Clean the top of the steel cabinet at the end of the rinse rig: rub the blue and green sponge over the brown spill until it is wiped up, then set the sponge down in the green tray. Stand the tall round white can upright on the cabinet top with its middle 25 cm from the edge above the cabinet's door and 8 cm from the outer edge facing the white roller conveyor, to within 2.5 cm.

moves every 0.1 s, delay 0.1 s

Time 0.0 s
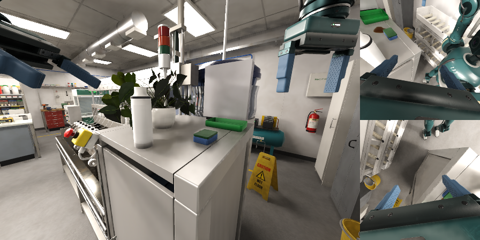C512 R569500317499600500400499491110e536481259 L456496303583555507505504400110e380527267

hold
R499501503501494500500
R496503507502485501500e496502504
R494506512503475501500
R492508517505467501500e498502504
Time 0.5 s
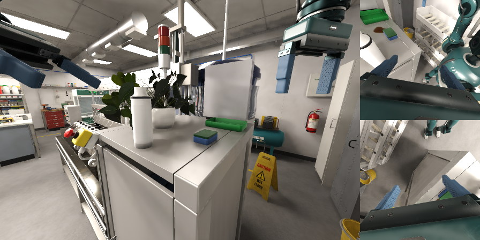C512 R568501319498600502403499476110e536481260 L456496303583555507505504400110e380527268

R491508519506462501500e500501502
R490508519507460500500e498502504
R490508519508460500500e497502504
R489508519508460499500e497502505
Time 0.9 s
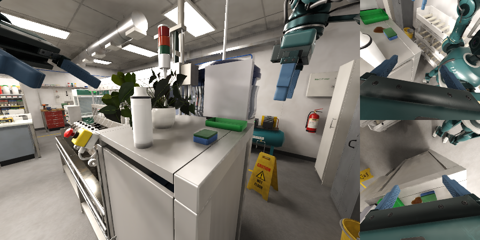C512 R564505327494599509432503427110e535482262 L456495303583555507505504400110e380527267

R489508518508460499500e498502504
R489508517509460498500e498502504
R488508517510461498500e495503505
R487507517510461498500e497502504
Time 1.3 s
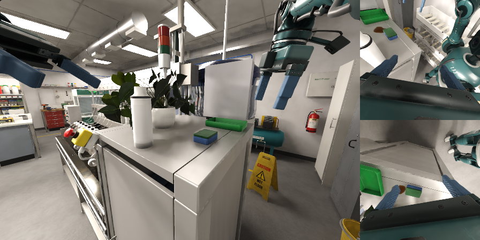C512 R559508335488598517485515402110e534483263 L456495303583555507505504400110e380527267

R487507517511461497500e497502504
R488508517512461496500e498501502
R487508516513461496500e496502503
R486507515513462496500e496503504
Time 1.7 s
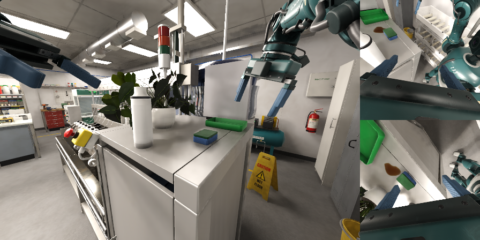C512 R554512343480595525542531415110e533484265 L456496303583555507505504400110e380527267

R485507515514463495500e495504505
R485507515515463495500e497503504
R485507515516463495500e496503504
R485507514517463494500e497502504
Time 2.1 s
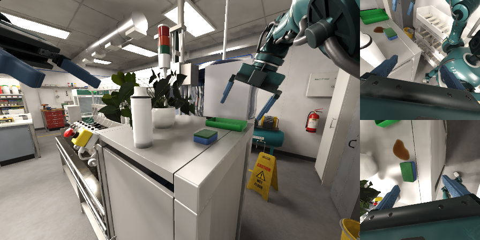C512 R547514349471591531581540458110e531485267 L456495303583555507505504400110e380527267

R484507514518464494500e495503504
R483507514519465494500e497502503
R483507514520465493500e496503504
R484506513521466492500e497503504
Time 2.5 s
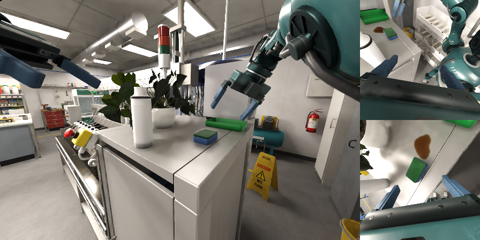C512 R540518356461584537592535517110e530487268 L456496303583555507505504400110e380527267

R484506513521467492500
R484506512521470493500
R487505510519474494500e496503504
R490504508515480494500e494505505
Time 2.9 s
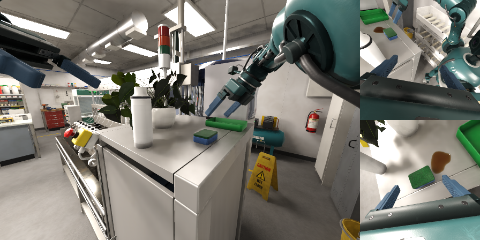C512 R533520361451577542575512565110e529487270 L456496303583555507505504400110e380527267

R493503505510488496500e497503503
R497501502504495499500
R500500500501499500500
hold
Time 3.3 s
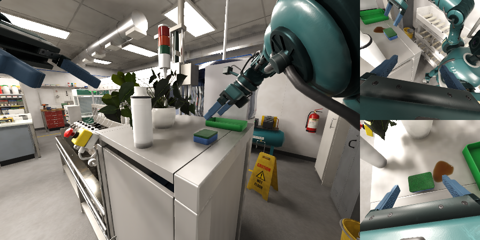C512 R531521363448574543564500577110e528489271 L456495303583555507505504400110e380527267

hold
R496505502
R492514505499499499500
R488524507
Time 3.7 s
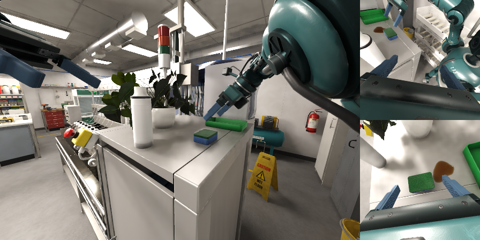C512 R530523364448574543564500577110e527489271 L456495303583555507505504400110e380527268

R486530509499499499500e493506506
R488530508499499499500e496504505
R492528505e499502504
R496523502e501501501
